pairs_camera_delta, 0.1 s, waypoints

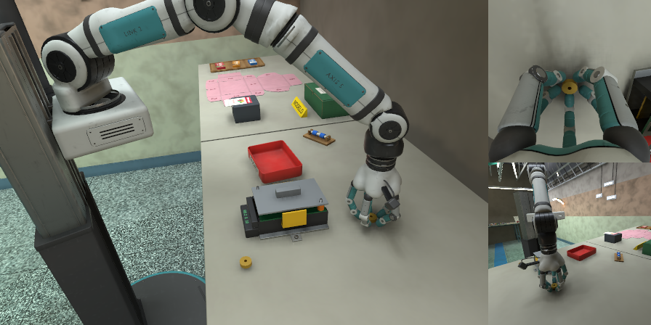R 311 131 764, 9 84 53, -53 -41 74, 32, tips 0 -24 146, 22 -7 146, 15 20 147, -14 19 146, -23 -8 146. Base. Camera 555, -9 -85 -52

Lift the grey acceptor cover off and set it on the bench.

position x=+0 y=-1 z=+0 rotation rx=+0.0 ry=-0.2 rz=-0.1 grip=+1 thumb thumb_x=+0 thumb_y=-1 thumb_z=+0 index index_x=+0 index_y=+0 index_z=+0 middle middle_x=+0 middle_y=+0 middle_z=+0 ring ring_x=+0 ring_y=+0 ring_z=+0 little little_x=+0 little_y=+0 little_z=+0 | base forward=+0 left=+1 turn_left=+0.0
